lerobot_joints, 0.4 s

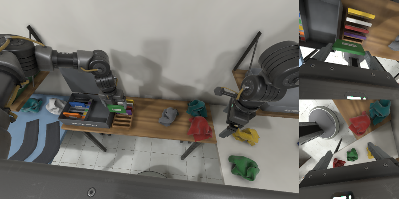R joints -58 146 41 137 -51 -1 112, 380 -271 302, 0 0 -100, 94 -34 0, 110. L joints 86 31 -110 100 -69 -8 158, 496 235 169, 0 0 -100, 0 -100 0, 99. Torso joints 893. Base. Head 6 54. Camera 123 6 778, 58 6 -81, 10 -99 0
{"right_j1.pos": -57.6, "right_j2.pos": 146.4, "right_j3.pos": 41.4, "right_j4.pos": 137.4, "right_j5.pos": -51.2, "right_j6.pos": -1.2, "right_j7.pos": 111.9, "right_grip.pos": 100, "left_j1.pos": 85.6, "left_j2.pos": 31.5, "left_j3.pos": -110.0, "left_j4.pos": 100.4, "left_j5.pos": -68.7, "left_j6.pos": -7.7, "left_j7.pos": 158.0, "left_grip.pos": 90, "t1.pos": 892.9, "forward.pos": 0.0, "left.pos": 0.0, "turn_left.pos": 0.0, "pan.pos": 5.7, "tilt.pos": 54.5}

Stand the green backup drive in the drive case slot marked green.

{"right_j1.pos": -57.6, "right_j2.pos": 146.3, "right_j3.pos": 41.4, "right_j4.pos": 137.4, "right_j5.pos": -51.2, "right_j6.pos": -1.3, "right_j7.pos": 111.8, "right_grip.pos": 100, "left_j1.pos": 87.9, "left_j2.pos": 41.9, "left_j3.pos": -112.0, "left_j4.pos": 98.7, "left_j5.pos": -67.1, "left_j6.pos": -4.9, "left_j7.pos": 146.0, "left_grip.pos": 80, "t1.pos": 893.2, "forward.pos": 0.0, "left.pos": 0.0, "turn_left.pos": 0.0, "pan.pos": 5.8, "tilt.pos": 54.5}
